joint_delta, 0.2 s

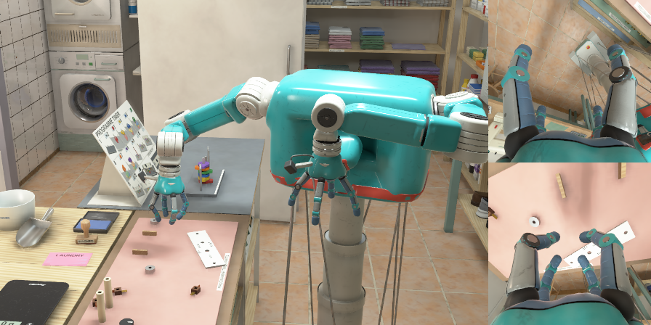R joints -25 60 17 135 -119 97 70, 229 -463 134, 8 -2 -100, -69 72 -7, 43, tips 0 -28 124, 28 0 123, 0 28 123, -28 0 123. L joints 93 29 -66 92 -83 97 -8, 418 24 330, 0 0 -100, 0 -100 0, 126, tips 0 73 123, 73 0 123, 0 -73 123, -73 0 123. Torso joints 585. Base. Camera 1638 295 902, -87 -33 -35, -35 94 0

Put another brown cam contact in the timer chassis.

R647520360483485506610499i499500500m500500500r500500500 L501500501499501501500500 B500500500
